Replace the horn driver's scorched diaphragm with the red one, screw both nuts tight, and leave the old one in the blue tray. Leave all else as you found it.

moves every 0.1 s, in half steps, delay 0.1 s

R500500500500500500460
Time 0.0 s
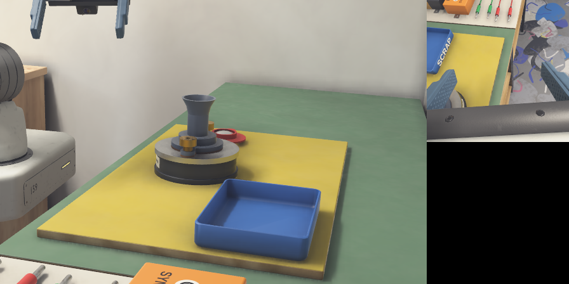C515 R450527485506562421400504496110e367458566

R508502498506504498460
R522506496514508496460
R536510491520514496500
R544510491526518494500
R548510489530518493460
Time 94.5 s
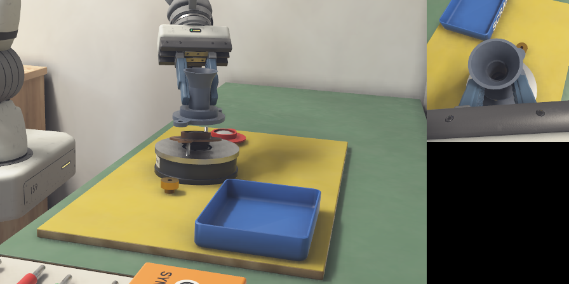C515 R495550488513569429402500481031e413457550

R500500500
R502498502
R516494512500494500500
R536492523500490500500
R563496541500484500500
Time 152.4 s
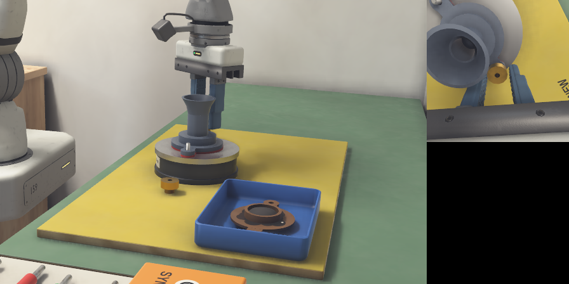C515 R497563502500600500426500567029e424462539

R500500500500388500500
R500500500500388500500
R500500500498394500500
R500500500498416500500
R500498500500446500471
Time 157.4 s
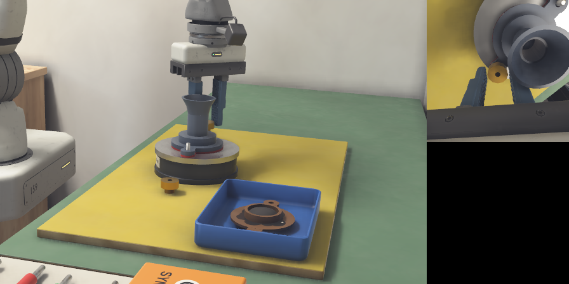C515 R497563502500600500415500448029e423462539

R500500500500542500500
R500500500500572500500
R500500500500596500500
R500500500500608498500
R500500500500612498500
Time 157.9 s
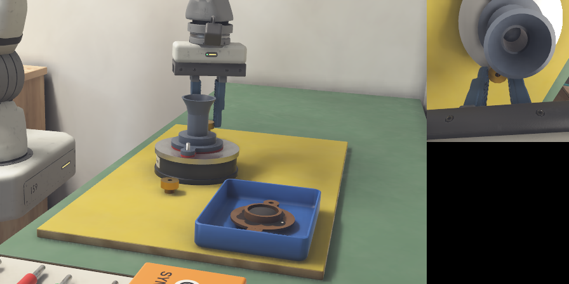C515 R497563502500600499400500495023e424462539

R500498500502612498500
R500498500502606498500
R500498500500584500500
R500498500500554500510
R500498500500512500506
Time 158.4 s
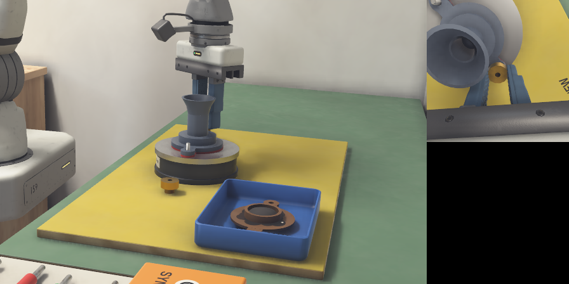C515 R498563502500600500437500578023e423462539

R498498500500470500500
R498500500500430500500
R500500500500404500500
R500500500500392500500
R500500500500388502500
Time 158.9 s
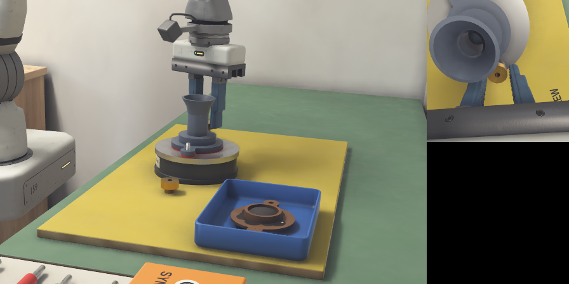C515 R497563502500600500414500551029e423462539

R500500500498388500500
R500500500498392500500
R498500500500416500500
R500500500500446500471
R500500500500490500500
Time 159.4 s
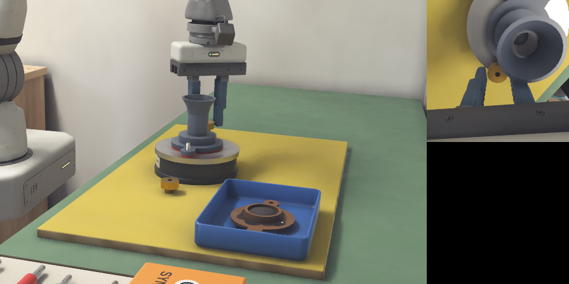C515 R497563502500600500409500460029e423462539

R500498500500530500500
R500498500500570500500
R500498500500598500500
R500498500500610500500
R500498500500612498500
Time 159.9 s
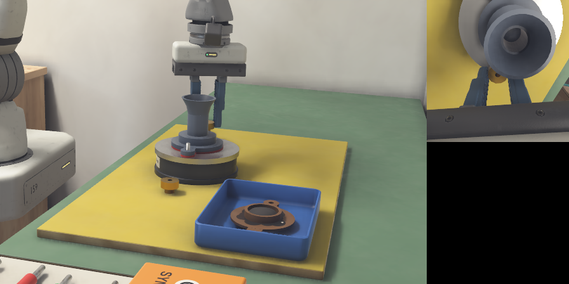C515 R497563502500600500400500495024e423462539

R500498500500612498500
R500498500500606498500
R500498500500584500500
R500498500500554500510
R500498500500510500505
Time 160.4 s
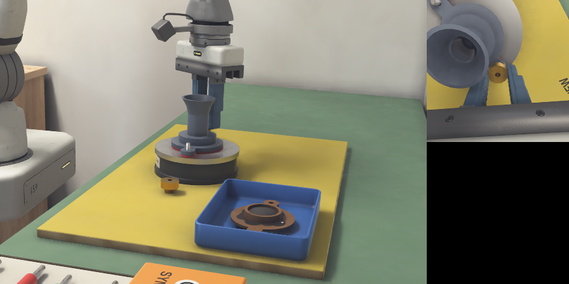C515 R498563502500600500438500578024e424462539

R500498500500470500500
R498500500500430500500
R498500500500402500500
R500500500500390500500
R500500500500390500500
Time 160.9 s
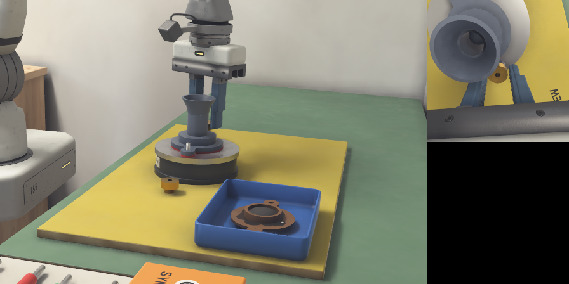C515 R497563502500600500414500551029e423462539

R500500500500390500500
R500500500500394500500
R500500500500416500500
R500500500498446500471
R500500500500488500500
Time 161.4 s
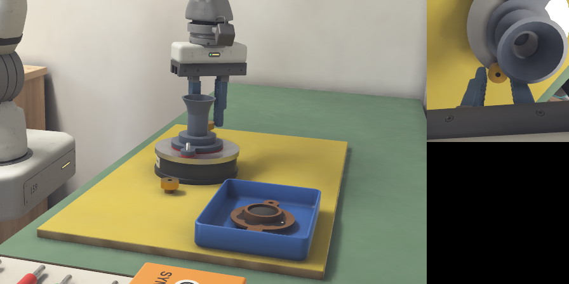C515 R498563502500600500408500460029e423462539

R500498500500530500500
R500500500500570500500
R500500500500596500500
R500500500500608500500
R500500500500612500500
